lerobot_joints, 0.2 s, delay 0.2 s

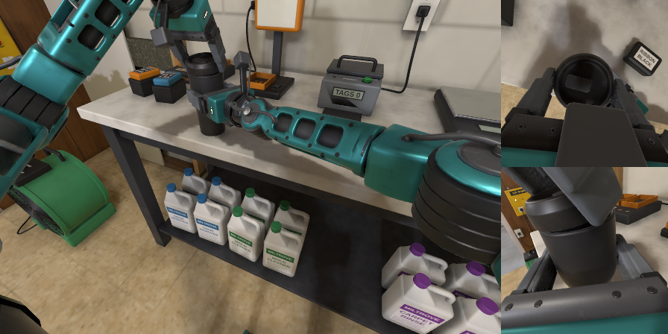R joints 85 -23 -102 43 -46 -8 -39, 556 352 905, 48 87 -7, 88 -48 0, 78. L joints 77 51 -39 93 61 -105 31, 551 352 975, 51 5 -86, 11 -99 0, 80. Torso joints 25. Camera 117 36 1110, 70 33 -64, 42 -91 0
{"right_j1.pos": 85.3, "right_j2.pos": -23.4, "right_j3.pos": -101.5, "right_j4.pos": 42.6, "right_j5.pos": -46.1, "right_j6.pos": -7.6, "right_j7.pos": -39.2, "right_grip.pos": 82, "left_j1.pos": 77.2, "left_j2.pos": 51.2, "left_j3.pos": -39.3, "left_j4.pos": 93.0, "left_j5.pos": 61.4, "left_j6.pos": -105.2, "left_j7.pos": 31.3, "left_grip.pos": 85, "t1.pos": 25.2}

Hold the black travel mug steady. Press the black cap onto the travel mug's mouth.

{"right_j1.pos": 85.4, "right_j2.pos": -23.7, "right_j3.pos": -101.5, "right_j4.pos": 42.0, "right_j5.pos": -45.8, "right_j6.pos": -7.1, "right_j7.pos": -38.9, "right_grip.pos": 72, "left_j1.pos": 81.9, "left_j2.pos": 49.7, "left_j3.pos": -44.6, "left_j4.pos": 86.9, "left_j5.pos": 64.5, "left_j6.pos": -107.3, "left_j7.pos": 30.1, "left_grip.pos": 75, "t1.pos": 24.7}
